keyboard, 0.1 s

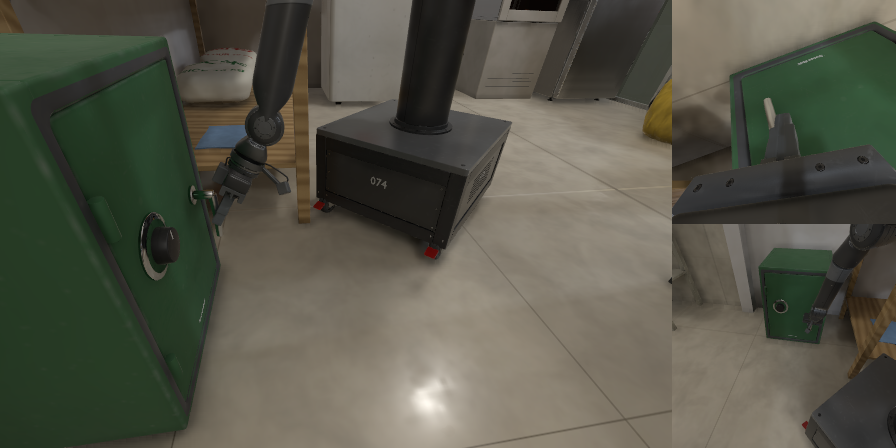R -239 382 557, -49 84 -23, 18 -16 -97, 0. Camera 605, 2 57 82, 100 -3 0

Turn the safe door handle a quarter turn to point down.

> d3 f2 s9
